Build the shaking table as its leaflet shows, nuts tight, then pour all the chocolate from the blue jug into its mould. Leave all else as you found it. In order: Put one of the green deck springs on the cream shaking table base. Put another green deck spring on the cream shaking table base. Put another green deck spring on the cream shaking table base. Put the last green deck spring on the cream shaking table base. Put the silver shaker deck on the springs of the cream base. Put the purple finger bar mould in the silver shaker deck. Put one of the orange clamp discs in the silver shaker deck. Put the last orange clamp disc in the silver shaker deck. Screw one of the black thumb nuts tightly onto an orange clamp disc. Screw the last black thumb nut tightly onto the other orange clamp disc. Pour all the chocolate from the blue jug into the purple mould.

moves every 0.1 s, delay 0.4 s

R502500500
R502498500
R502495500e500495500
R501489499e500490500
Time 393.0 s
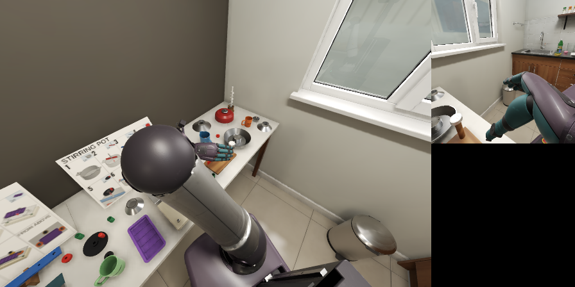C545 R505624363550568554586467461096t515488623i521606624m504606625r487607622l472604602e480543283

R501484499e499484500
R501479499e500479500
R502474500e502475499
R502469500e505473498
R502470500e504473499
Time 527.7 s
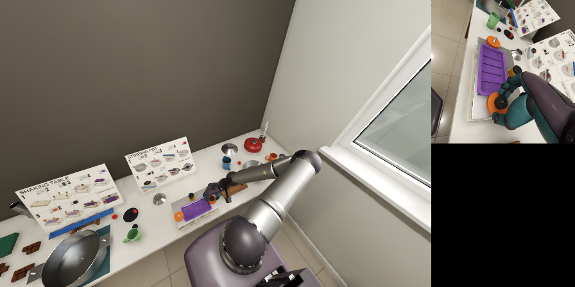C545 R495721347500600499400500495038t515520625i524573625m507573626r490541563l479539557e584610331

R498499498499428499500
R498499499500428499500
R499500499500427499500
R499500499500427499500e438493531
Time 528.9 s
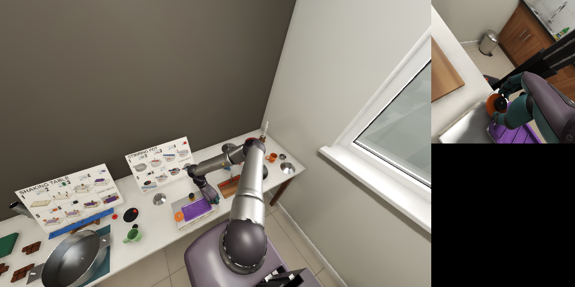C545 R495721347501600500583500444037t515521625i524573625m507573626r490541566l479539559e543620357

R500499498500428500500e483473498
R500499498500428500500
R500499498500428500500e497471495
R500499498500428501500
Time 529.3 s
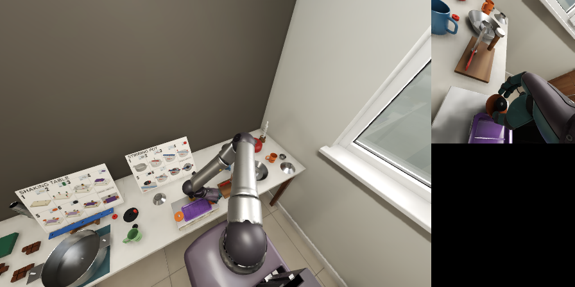C545 R495721348500600501592499538037t515521625i524573625m507573626r490541566l479539559e529610359

R501499497500428501500e519471491
R501499497500429501500e530472488
R502499497500434500500
R503499497500454500500
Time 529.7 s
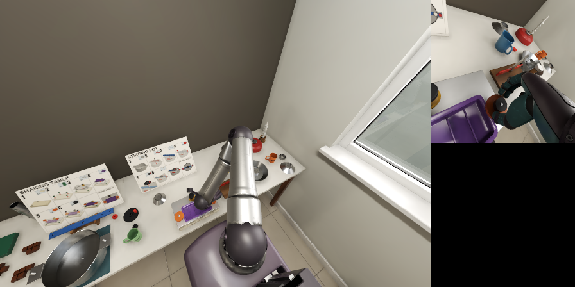C545 R495721348500600501541499591037t515521625i524573625m507573626r490541566l479539559e526603358

R503500497500476500500
R502500497
hold
hold
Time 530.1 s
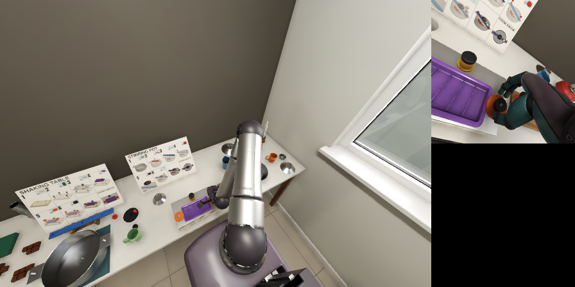C545 R494721348499600501456499590037t515521625i524573625m507573626r490541566l479539559e535591354

Rt500506500i500495500m500494500
R500499499500501500500
R500500499500502500500t500506500i500495500m500494500
R500500499500504500500t500505500i500495500m500494500
R500500499500507500500t500505500i500495500m500494500
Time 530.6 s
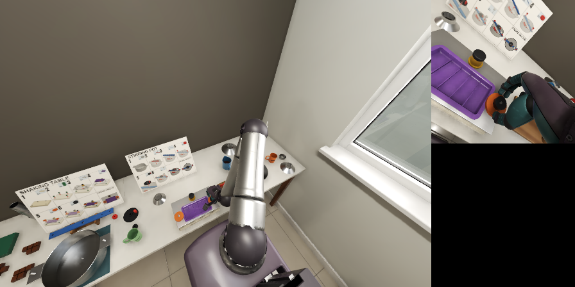C545 R495721347499600501450499586037t515521625i524573625m507573626r490541566l479539559e537590353

R500499499500513500500t500501500i500499500m500499500e497506503
R500500499500531500500t500507498i499498499m500498498r500500499
R500500499500550500500t502512496i499496498m499495497r500500497l500500498
R500500499500564500500t503516495i499494498m499493497e479530512
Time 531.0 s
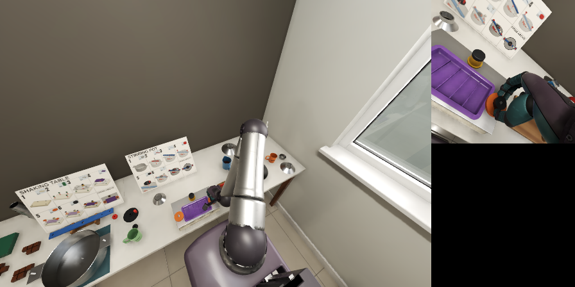C545 R495721347499600501452499587025t515527625i524567625m507566626r490541566l479539559e536591353

R500500499500569499500m500494498r500500497l501500497
R500500499500571499500t504516496r500500497l501501497e488535508
R500499499500572499500
R500499499500572499500r500500497l500500498e503534504
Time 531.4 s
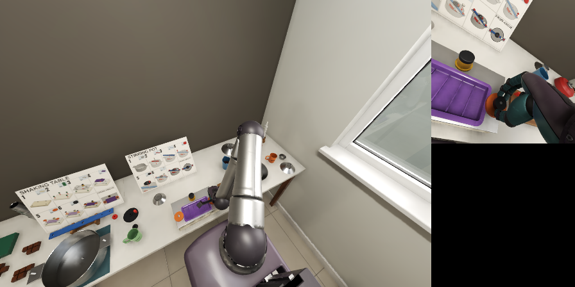C545 R495721348498600501482499598023t513527624i523565625m506564625r490541565l479539559e533595355

R499499499500572499500t505515496r500500497l500500498
R499499499499572500500e518532500
R500499500500572500500r500501497l500501498
R500499500500572500500
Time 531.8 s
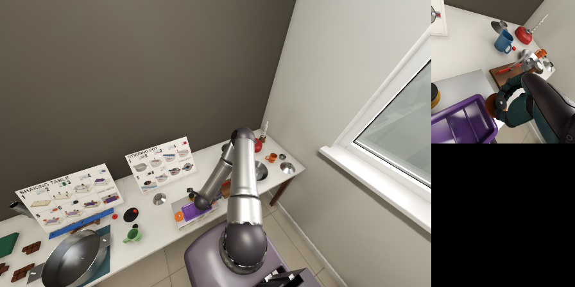C545 R495721348499600502561499579021t513528624i524565625m507563625r490541561l479540555e529606359

R500499501500572500500e532523494
R501499501500572500500i499494499r499501499l500501499
R501500501500572501500e547522486
R501500501500572501500
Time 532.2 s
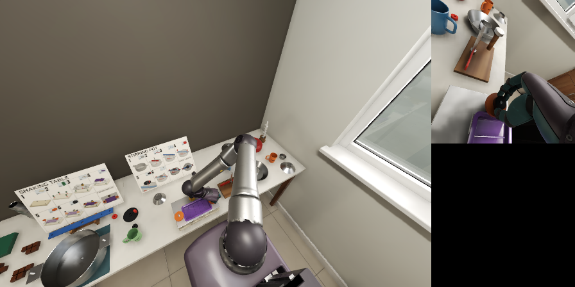C545 R495720347501600501600499506021t515528624i524565625m507564625r490541558l479540553e534615359

R502499500500572501500i499493498r500501499l500501499
R502499500500572500500
R502499500499572500500e560512466
R502499501500572500500
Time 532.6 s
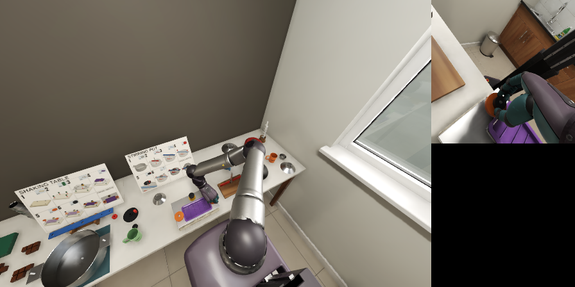C545 R495721347502600501570499429021t515528624i524566625m507564625r490542557l478541552e546623356

R502499500500572501500
R501499500500573501500e558500450
R501499500500572501500
R501499499500567501500
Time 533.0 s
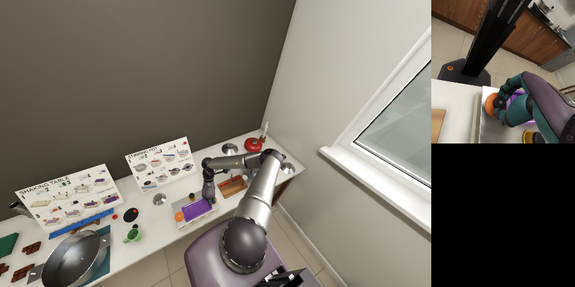C545 R495721347501600499481499402021t515528624i524565625m507564625r490543556l478542551e570629344

R501499499501561500500
R500499499501552500500e509458491
R500499499501540501500
R499500498500529501500e474444524
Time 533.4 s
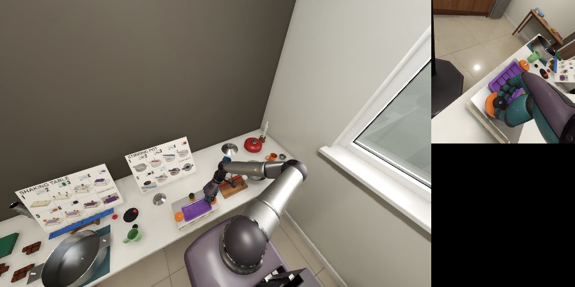C545 R494721347500600498414499450021t515528624i524565625m507564625r490543556l478542551e586627329

R498500495499522501500e440428545
R498499496499520501500
R499498499500520501500
R500498500501520500500
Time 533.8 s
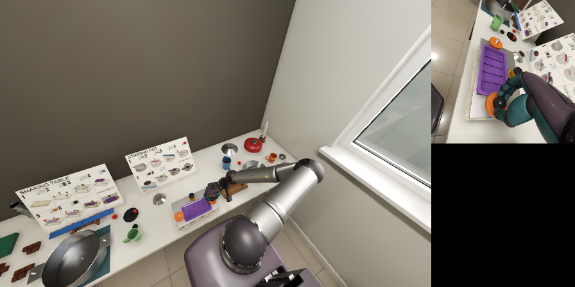C545 R495721348500600499400500502021t515528624i524565625m507563625r490543556l478542551e588616327

R500499500502523500500
R499499499501533499500t506516496i499495499m499496499
R499499499501544499500
R501499499501541498500
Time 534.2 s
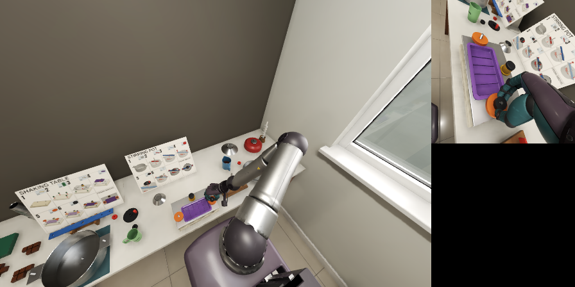C545 R494721347498600498404499527021t513527624i524564625m507563625r490543556l478542551e566594341

R501499498501526498500
R501499498
hold
hold
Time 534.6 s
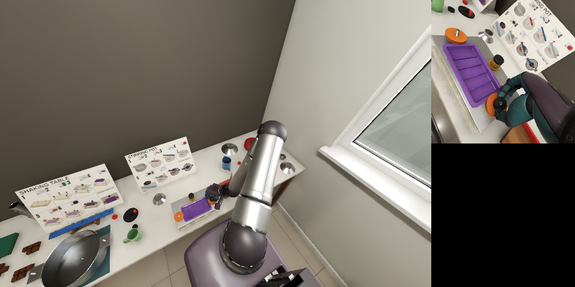C545 R494721347497600499425498566021t514527624i523564625m506563625r490543556l478542551e546589350

hold
R499499499500498500500t502508498i500496499m500498499
R499499499500493500500t500499500i500499500m500499500
R498499499500476500500t500498500i500502500m500502500e528498489
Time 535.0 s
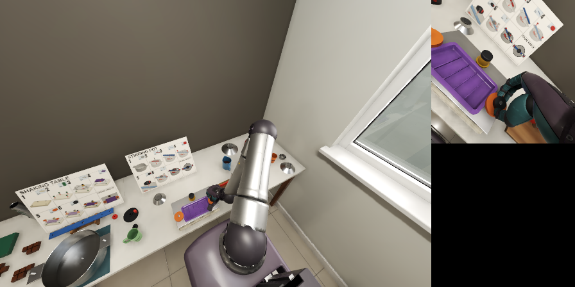C545 R495721347498600500436499577021t515528624i523565625m506563625r490543556l478542551e544590351

R497499498500458501500t500496500i500504500m500504500e560505477
R500499498500450501500t500494500i500508500m500509500r500499502l500499501
R503500499500452500500i500506500m500508500r500497503l501497503
R505501502501457499500i500503500r500498506l500498504e593562450
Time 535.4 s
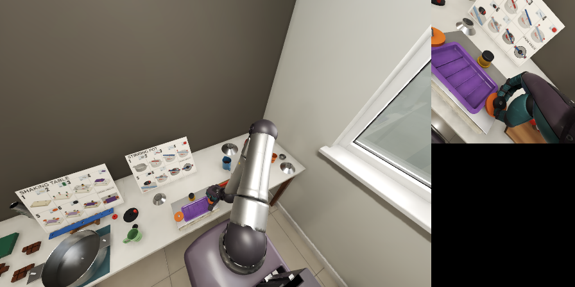C545 R495721347498600500432499573023t515527625i524566626m506564625r490543556l478542551e544590351

R506500504502460499500t500499500m501501500r500499504l501498506e577573452
R503498504501454500500r500500503e549573466
R501497501500446501500t500501500r500500502l501500504e517558489
R499499500499438501500r500500502
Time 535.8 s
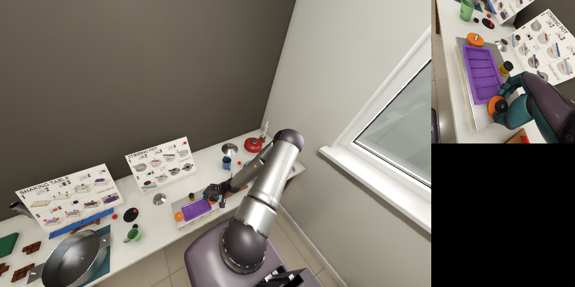C545 R493721346498600498403499526037t515521625i524573625m506572625r490541558l478540553e566594342

R499499499499432501500r500500502l500500502
R498499499499429500500r500500502
R498499498499427500500r500500502
R498500498499427499500r500500502
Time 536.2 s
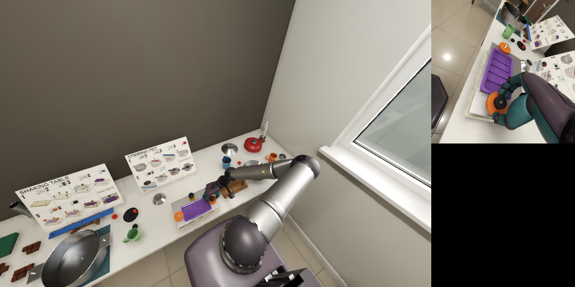C545 R495721348500600499405500469037t515520625i524573625m507573625r490540563l479539558e585617330

R498500498500427499500e436498539
R499500498500427499500
R499499498500427499500
R499499498500426499500
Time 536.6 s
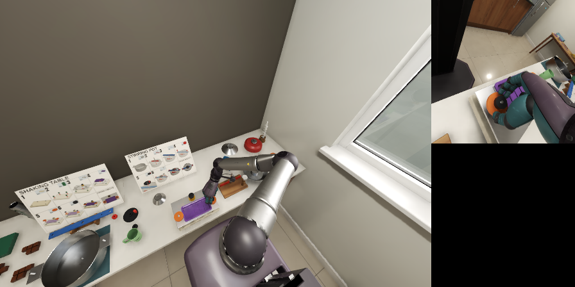C545 R495721347500600499471499404037t515521625i524573625m507573625r490540565l478539560e568624345

R499499499500426499500e446485517
R500500499501427499500
R500500499501427499500
R500499498501427499500e463476506
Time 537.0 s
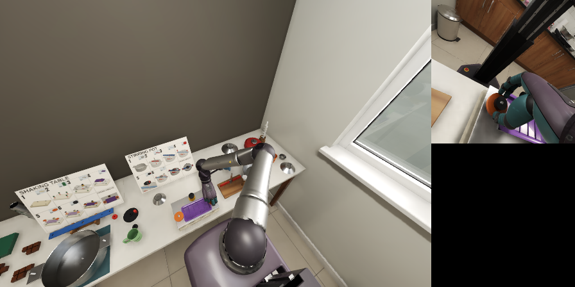C545 R495721347500600500554499416037t515521625i524573625m507573625r490540566l478539560e548621355

R500499498501427499500
R500499498501427500500e473475500
R500500498500427500500
R501499498500427500500e489471497
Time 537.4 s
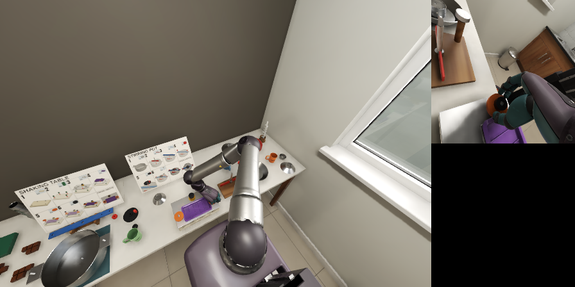C545 R495721347501600501597500478037t515521625i524573625m507573625r490540566l478539560e537616358

R501499498500427500500
R501499498500427500500e504470494
R500499497500427500500e516472492
R501499497500428501500e528472489
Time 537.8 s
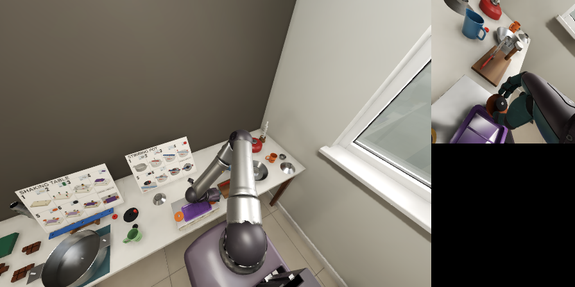C545 R495721348500600501572499569037t515521625i524573625m507573625r490540566l478539560e526606359

R501499497500429501500
R503499497500442500500e530476487
R504500497500465500500
hold
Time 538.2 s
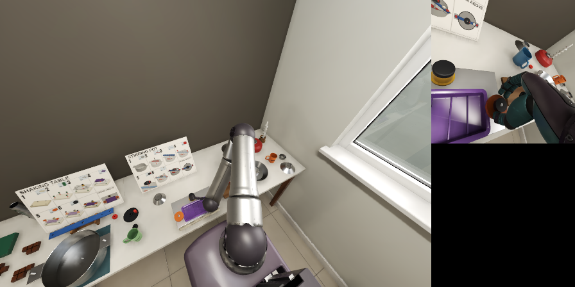C545 R494721348499600501493499600037t515521625i524573625m507573625r490540566l478539560e530596356

hold
hold
R501499499500500500500
Rt500506500i500495500m500495500
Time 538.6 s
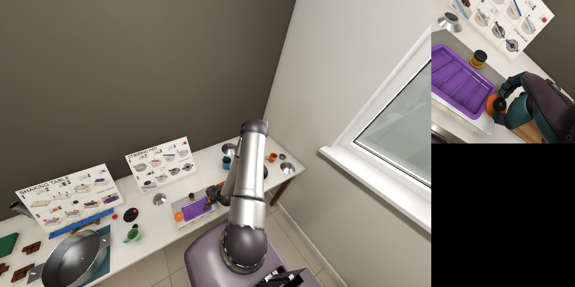C545 R494721347499600501446499584037t515521625i524573625m507573625r490540566l478539560e536590353

hold
R500500499500502500500t500506500i500495500m500495500
R500500499500503500500t500505500i500495500m500495500
R500500499500505500500t500500499i500495500m500495500
R500499499500508500500t500499500i500494500m500495500
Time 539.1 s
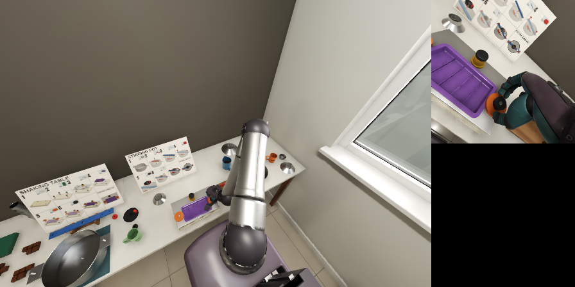C545 R495721347498600501444499583035t515522625i524572626m507572625r490540566l478539560e538590353

R499499499500521500500t500502500i500499500m500499500
R499500499500541500500t501509499i500498499m500498499r500500499
R500500498500558500500t502516497i499496499m499496498r500500497l501500497
R501500499500568500500t504519495i499493498m499494497e478531512
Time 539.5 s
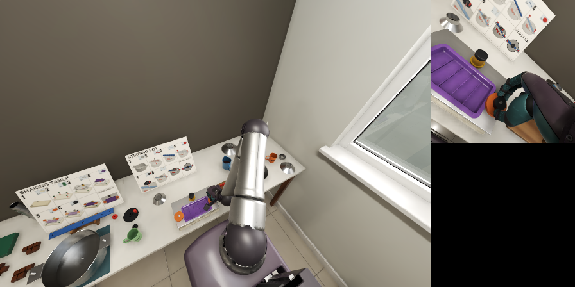C545 R495721347499600500447499585024t515526625i524566626m507565626r490540566l478539560e537590353

R501500498500572499500t505518495i499494498r500500497e484535510
R500500499500573499500r500500497l501501497
R500500498500574499500t505516496i499494498e499533507
R499499499500574499500i499493498r500500497
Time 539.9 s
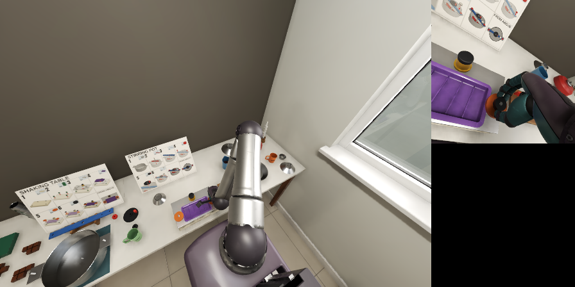C545 R494721348498600501495499600022t513526625i524564626m506564625r490540564l479539558e530598357

R500499499499574499500r500500497l500500498e514532502
R499499499499574500500
R500499499499563500500r500501497l500500498
R500499499500540500500
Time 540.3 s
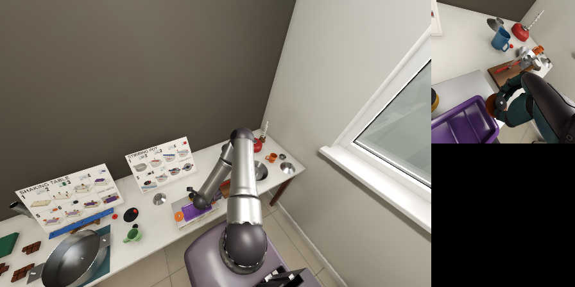C545 R495721347499600502565499576021t514527625i524564625m506563625r490540561l479540555e528606359

R500499500
Rt502515496r499501499l500501499
hold
hold
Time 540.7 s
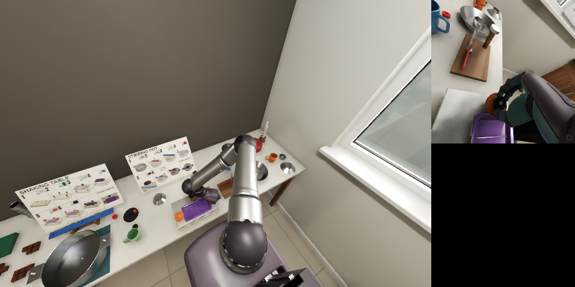C545 R495721347501600501600499500021t515528625i524564625m506564625r490540558l479540553e533616359

Rt503515496r500502499l500501499
R500499499500503500500t503518495i498491497m500493498e503505501
R500499500500522500500t504528490i497485495m500488495r500501500e513511498
R501499500500546500500t505533486i497482493m500485493
R501499500500563500500t505534486i497481493m500484493
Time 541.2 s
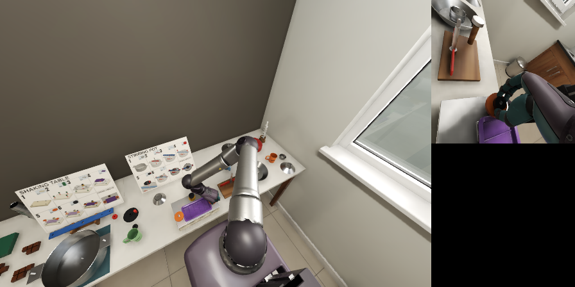C545 R495721347501600501599499485021t514528625i524564625m506564625r490541557l478541552e535617359

R501499500500568500500
R501499500500551500500e535513489
Rt507534486m498484493
hold
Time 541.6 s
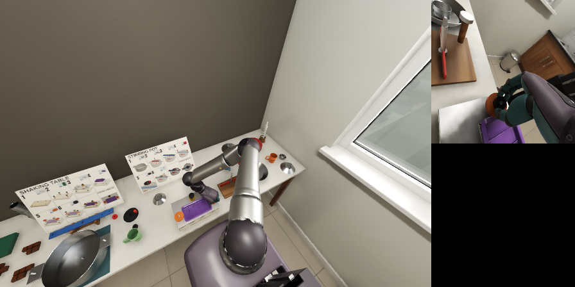C545 R495721347502600501589499454020t514529624i523564625m506563625r490543556l478542551e542622357

hold
hold
Rt506520494i499490497m500491496
Rt501502500i500499500m500499500
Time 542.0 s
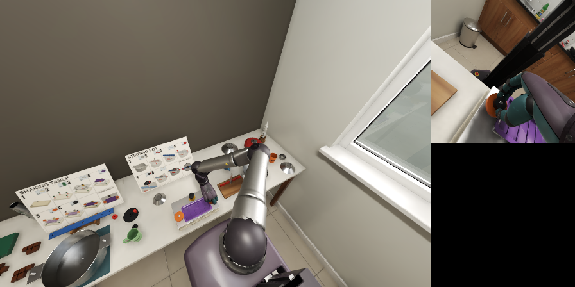C545 R494721347502600500553499415020t511529624i523563625m506564625r490543556l478542551e550625355

R500499499500501500500t500498500i500502500m500502500
Rt500496500i499504500m500504500
Rt501492500i500509500m500508500r500499502l500499501
Rt503492500i500509500m500508500l500498504
Rt503496500i500504500m501504500r500498506l500499503
Rt502500500r500499504l501499505
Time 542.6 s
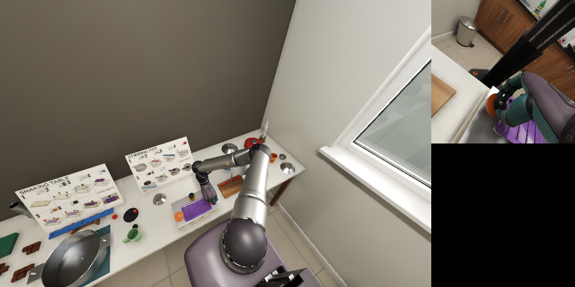C545 R495721347502600500552499415023t511527625i524565626m506565626r490543556l478542551e550625354

Rt501502500
Rr500500502l500500503
Rt501501500r500500502l500500502
Ri501500500r500500502
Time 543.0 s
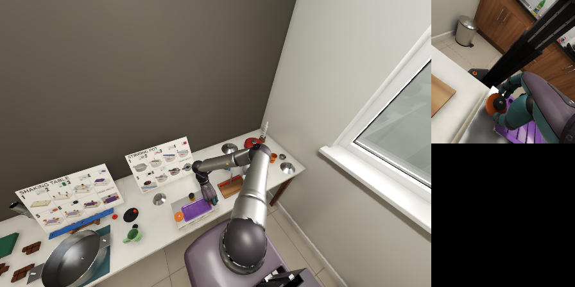C545 R495721347502600500551499414039t513519625i523574625m506573626r490541559l478540554e550625354

Rr500500502l501500501
Rr500500502l501500501
Rt500506500i500495500m500494500l501499501
R500499498r500500501
R500499498500501500500t500506500i500495500m500494500
R500499498500503500500t500502500i500495500m500494500
